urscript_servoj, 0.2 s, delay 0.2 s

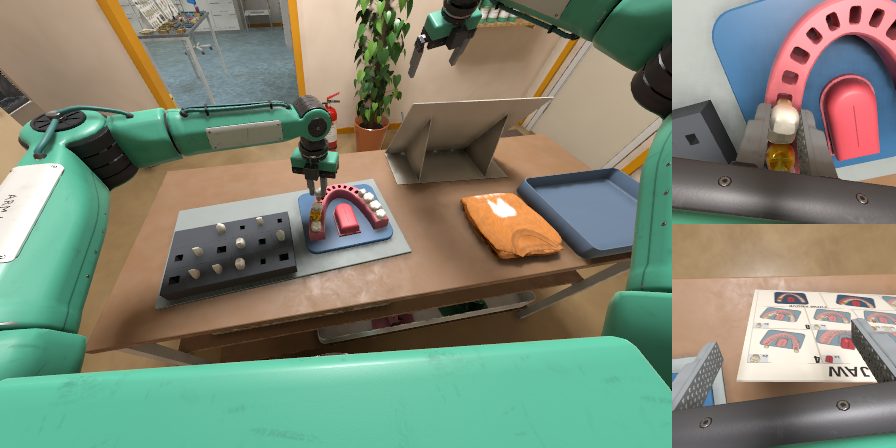R joints 116 31 -108 59 -82 77 11, 821 -308 341, 42 -4 -91, 23 -96 15, 110. L joints 94 19 -96 90 93 -85 56, 599 17 109, 1 0 -100, -27 -96 0, 22. Torso joints 522. Base. Camera 132 -6 546, 62 -4 -78, -6 -100 0
servoj([2.0293, 0.5396, -1.8882, 1.0211, -1.4320, 1.3356, 0.1944]) # right
rq_move(0) # right
servoj([1.6397, 0.3307, -1.6693, 1.5760, 1.6267, -1.4854, 0.9698]) # left
rq_move(203) # left
set_torso([0.522])
set_base([0.000, 0.000, 0.0000])

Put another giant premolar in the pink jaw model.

servoj([2.0299, 0.5386, -1.8878, 1.0192, -1.4315, 1.3369, 0.1933]) # right
servoj([1.6123, 0.3276, -1.6995, 1.5737, 1.5997, -1.4454, 0.9716]) # left
rq_move(254) # left
set_base([0.000, 0.000, 0.0004])
